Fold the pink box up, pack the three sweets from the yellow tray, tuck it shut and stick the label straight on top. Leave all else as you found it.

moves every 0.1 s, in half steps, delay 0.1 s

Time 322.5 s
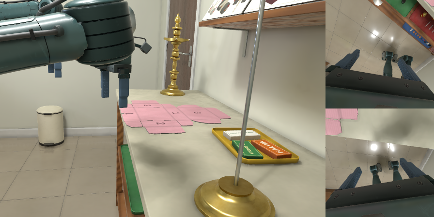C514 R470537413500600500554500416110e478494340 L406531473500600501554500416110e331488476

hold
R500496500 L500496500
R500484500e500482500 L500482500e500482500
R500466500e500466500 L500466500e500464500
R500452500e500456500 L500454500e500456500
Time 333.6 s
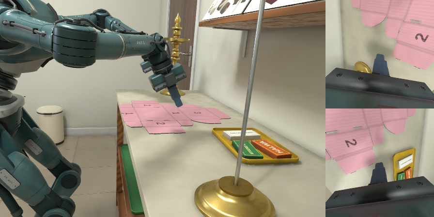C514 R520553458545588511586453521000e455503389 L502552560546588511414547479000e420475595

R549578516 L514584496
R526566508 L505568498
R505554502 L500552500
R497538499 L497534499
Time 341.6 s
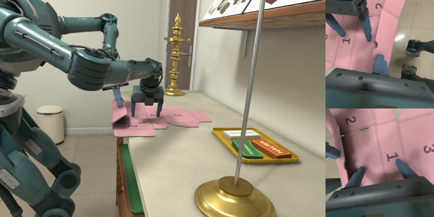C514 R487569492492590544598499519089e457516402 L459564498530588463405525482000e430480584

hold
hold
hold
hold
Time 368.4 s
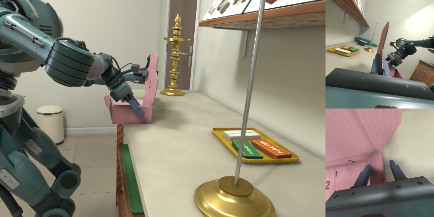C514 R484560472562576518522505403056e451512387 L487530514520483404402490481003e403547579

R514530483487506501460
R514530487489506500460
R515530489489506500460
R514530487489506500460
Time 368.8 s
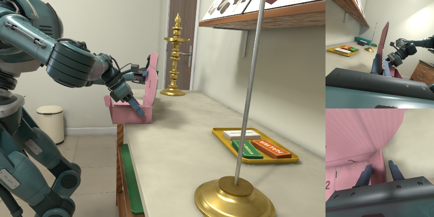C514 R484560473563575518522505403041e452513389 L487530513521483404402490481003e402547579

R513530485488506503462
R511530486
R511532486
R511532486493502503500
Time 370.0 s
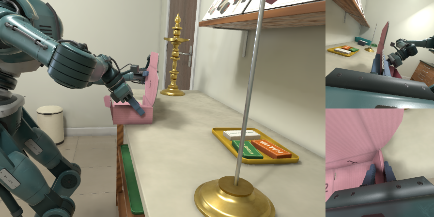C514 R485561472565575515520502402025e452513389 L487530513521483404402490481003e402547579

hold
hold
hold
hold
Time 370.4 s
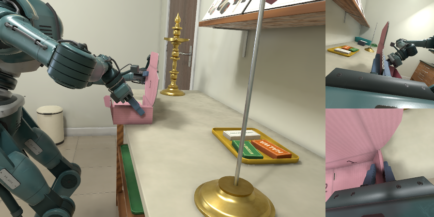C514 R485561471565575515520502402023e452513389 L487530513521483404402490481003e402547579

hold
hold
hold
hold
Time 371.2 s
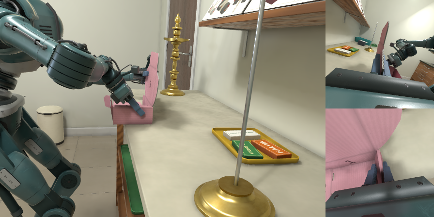C514 R485561471564575515520502402018e452513388 L487530513521483404402490481003e402547579

hold
hold
hold
hold
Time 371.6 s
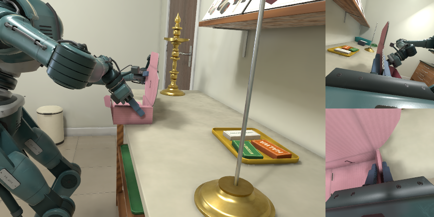C514 R485562471564575514520502402016e452513388 L487530513521483404402490481003e402547579

hold
hold
hold
hold
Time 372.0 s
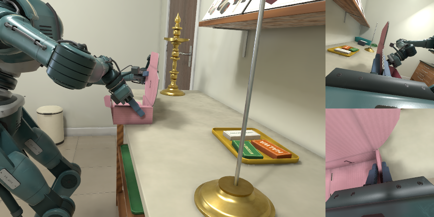C514 R485562470564575514520501402014e452513388 L487530513521483404402490481003e402547579

hold
hold
hold
hold
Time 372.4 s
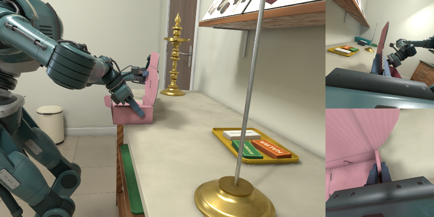C514 R485562470564576513519501402009e452513388 L487530513521483404402490481003e402547579

hold
R506526504
R506530504
hold
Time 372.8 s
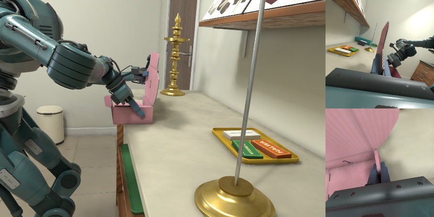C514 R485562470564576513519500402008e452513389 L487530513521483404402490481003e402547579

hold
R508532503500500504508
R507534501
R505532502499500503508
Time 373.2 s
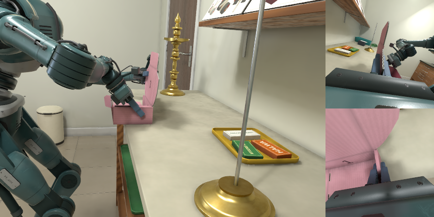C514 R486563470564576513519500402010e452514389 L487530513521483404402490481003e402547579

R503530501
R503528501500500504500
R503524501
R500520500
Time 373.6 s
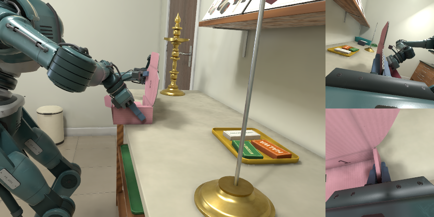C514 R486566470564576513519500402010e451515389 L487530513521483404402490481003e402547579

hold
hold
R500524500
R500530500
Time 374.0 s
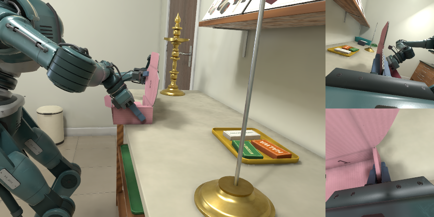C514 R486566470564576513519500402010e451515389 L487530513521483404402490481003e402547579

R500534500
R500538500e499508503
R501538502
hold
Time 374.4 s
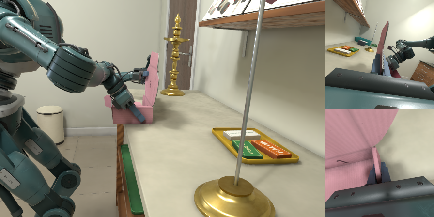C514 R486567470563577512519500402010e452514389 L487530513521483404402490481003e402547579

R503534501
hold
hold
R503536501
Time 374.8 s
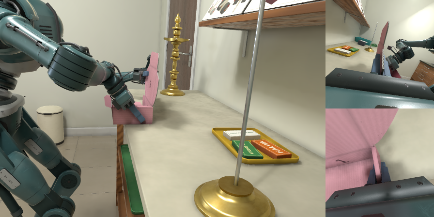C514 R486567470562577512519500402010e452514389 L487530513521483404402490481003e402547579

R503540501
R503544501
R503546501
R503546501
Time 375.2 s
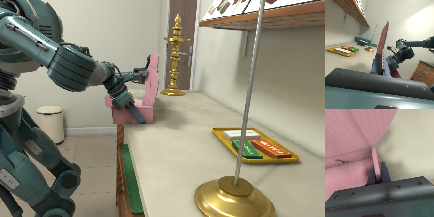C514 R486568470562578512519500402010e452515390 L487530513521483404402490481003e402547579

hold
hold
hold
R504546500
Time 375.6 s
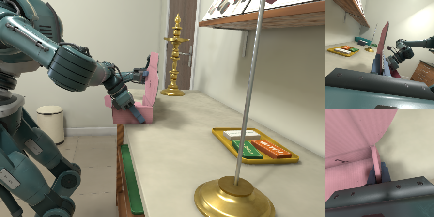C514 R486568470562578512519500402010e452515390 L487530513521483404402490481003e402547579

hold
hold
hold
hold
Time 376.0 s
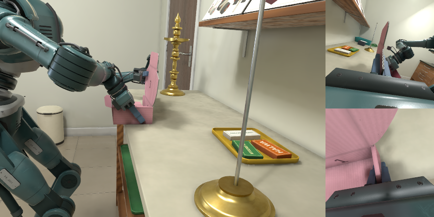C514 R486568470561578512518500402010e452515390 L487530513521483404402490481003e402547579

hold
hold
hold
hold
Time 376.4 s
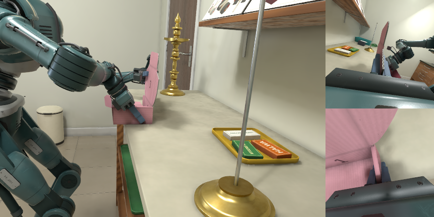C514 R486568470561578511518500402010e452515390 L487530513521483404402490481003e402547579

hold
L507504501500500500500
hold
hold
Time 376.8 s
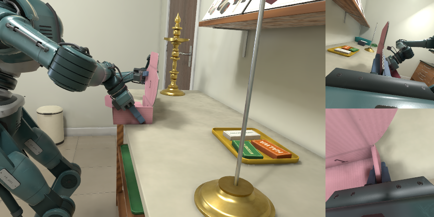C514 R486568470561578511518500402010e452515390 L487530513521483404402491480003e402547579

hold
R504544500502498495490 L504504500499500503533
hold
hold
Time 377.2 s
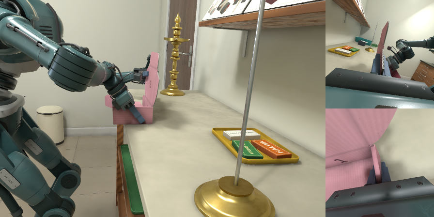C514 R486568470561578512519500402009e452515389 L487530513521483404403490480010e402547579

L504506500500502500500
hold
L504504500
hold
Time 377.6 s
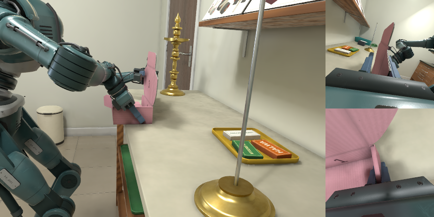C514 R486568470561578512520500402009e452514389 L487530513521483404402490481036e402547579

R504540500 L500512520502502505500
R505532498 L493522547
R505524498 L490518566502500504500
R505516498 L489510568
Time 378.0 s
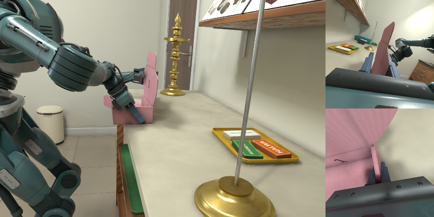C514 R486568470561578513520500402009e452515389 L486533520520484403402488482036e400547582

R504508500 L488502567e485484531
R504502500 L488502567502500499500
R504500500 L475504551520502500500
L454510529546504499500
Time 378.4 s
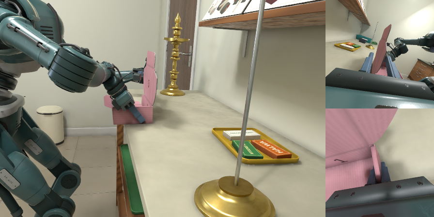C514 R486568470562577513520500402009e451515389 L483533534520487403403488481036e396543590

L443512519562504501500
R501502497 L440514518566502501500
L442518513564502502500e464430562
L443522506563504505500
